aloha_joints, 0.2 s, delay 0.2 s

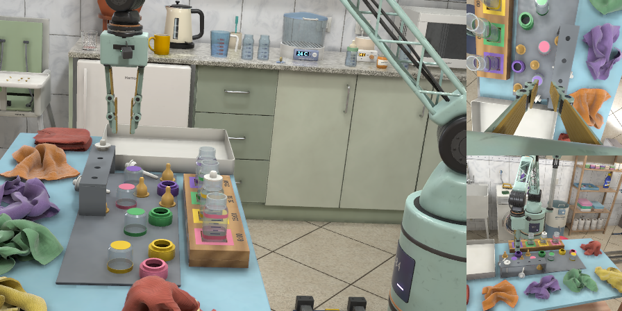R joints 19 40 82 0 58 -110, 852 -281 190, -2 1 -100, 100 1 -2, 34. Torso joints 29. Base. Camera 732 1453 683, -10 -95 -31, -99 8 8
[0.332, 0.704, 1.436, 0.007, 1.020, -1.916, 0.19, 0.029, 0.000, 0.000, 0.000]

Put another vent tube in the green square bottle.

[0.372, 0.814, 1.249, -0.002, 1.074, -1.948, 0.19, 0.029, 0.000, 0.000, 0.000]
